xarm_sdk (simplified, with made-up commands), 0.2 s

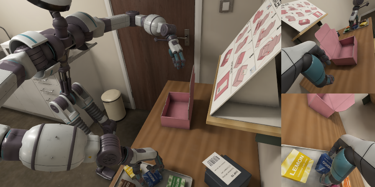R 714 -379 874, 25 -17 -95, 57 82 0, 49, tips 22 10 154, 22 105 155, 8 54 93. L 657 296 1024, 17 -19 -97, -61 75 -25, 36, tips 21 -30 153, 30 -87 155, 5 -86 154. Base. Camera 937 -716 1576, -42 70 -58, 90 40 -16
right.set_servo_cartesian([714.1, -378.7, 873.7, 179.7, 17.8, 145.0])
right.set_gripper_position(351)
right.move_thumb(21.7, 10.1, 153.5)
right.move_index(21.6, 105.0, 154.5)
right.move_middle(8.5, 54.2, 93.1)
left.set_servo_cartesian([656.6, 295.6, 1024.2, -165.3, 0.6, -140.6])
left.set_gripper_position(257)
left.move_thumb(21.2, -30.0, 153.2)
left.move_index(30.0, -86.6, 154.9)
left.move_middle(5.3, -86.2, 154.2)
base.move(0.0, 0.0, 0.0)

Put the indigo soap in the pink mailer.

right.set_servo_cartesian([713.5, -379.5, 868.1, 179.7, 17.9, 144.9])
right.set_gripper_position(350)
right.move_thumb(21.7, 10.4, 153.5)
right.move_index(21.7, 105.1, 154.5)
right.move_middle(8.2, 54.2, 93.6)
left.set_servo_cartesian([656.5, 295.6, 1024.1, -165.3, 0.7, -140.7])
left.set_gripper_position(258)
left.move_thumb(20.5, -29.2, 152.8)
left.move_middle(5.3, -85.6, 154.3)
